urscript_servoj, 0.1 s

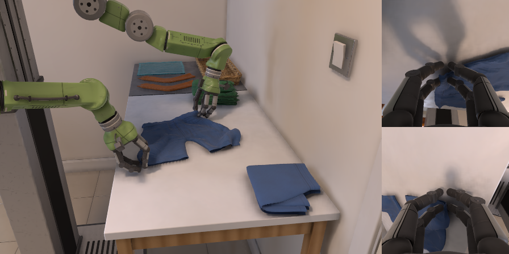R joints -27 -53 13 117 153 64 7, 251 -150 807, 41 5 -91, -90 -11 -41, 5, tips 19 -11 146, 18 10 146, -18 11 147, -18 -11 146. L joints 2 13 38 27 148 115 -113, 490 182 807, -29 -13 -95, 31 -95 3, 6, tips 19 12 146, 18 -10 146, -18 -12 147, -18 12 147. Torso joints 805. Base. Camera 308 -971 1336, 11 89 -45, 99 -12 -1
servoj([-0.4763, -0.9288, 0.2315, 2.0487, 2.6622, 1.1197, 0.1196]) # right
rq_move(245) # right
set_thumb([0.019, -0.011, 0.146]) # right
set_index([0.018, 0.010, 0.146]) # right
set_middle([-0.018, 0.011, 0.147]) # right
set_ring([-0.018, -0.011, 0.146]) # right
servoj([0.0338, 0.2278, 0.6554, 0.4659, 2.5894, 2.0159, -1.9762]) # left
rq_move(243) # left
set_thumb([0.019, 0.012, 0.146]) # left
set_index([0.018, -0.010, 0.146]) # left
set_middle([-0.018, -0.012, 0.147]) # left
set_ring([-0.018, 0.012, 0.147]) # left
set_torso([0.805])
set_base([0.000, 0.000, 0.0000])

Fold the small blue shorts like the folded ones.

servoj([-0.4853, -0.9320, 0.2285, 2.0498, 2.6589, 1.1145, 0.1332]) # right
rq_move(221) # right
set_thumb([0.019, -0.016, 0.146]) # right
set_index([0.018, 0.016, 0.146]) # right
set_middle([-0.018, 0.016, 0.147]) # right
set_ring([-0.018, -0.016, 0.147]) # right
servoj([0.0375, 0.2251, 0.6581, 0.4662, 2.5869, 2.0178, -1.9809]) # left
rq_move(220) # left
set_thumb([0.019, 0.016, 0.146]) # left
set_index([0.018, -0.016, 0.146]) # left
set_middle([-0.018, -0.017, 0.147]) # left
set_ring([-0.018, 0.018, 0.147]) # left
set_base([0.000, 0.000, 0.0001])
